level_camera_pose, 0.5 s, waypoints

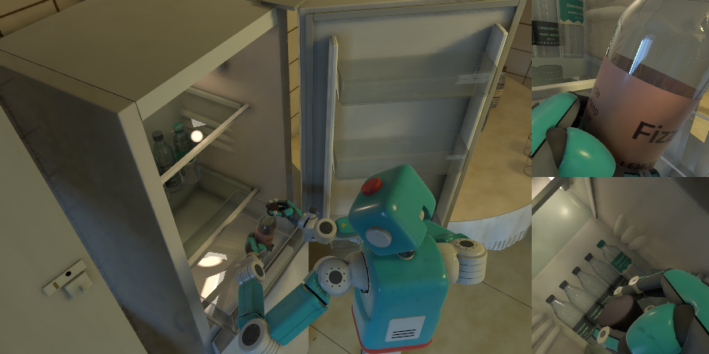R -48 876 795, -95 -27 -19, -20 1 98, 15, tips 10 17 81, 14 42 82, 5 42 82, -7 31 40, -14 25 35. L -72 1007 792, 59 47 66, 67 18 -72, 47, tips 9 -2 82, 13 -61 84, 2 -57 84, -9 -59 81, -19 -61 72. Camera 2143, -5 69 72, 100 7 0
R488719449405473481480501598015t500500500i500500500m500500500r500500500l500500500 L482752448559547566567518428047t500500500i500500500m500500500r500500500l500500500

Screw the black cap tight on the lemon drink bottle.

R488719449404473492491505599000t506538474i499481490m498483489r500498500l501500500 L482751448523538590590527466032t504453484i500514501m500518495r501509499l500504501
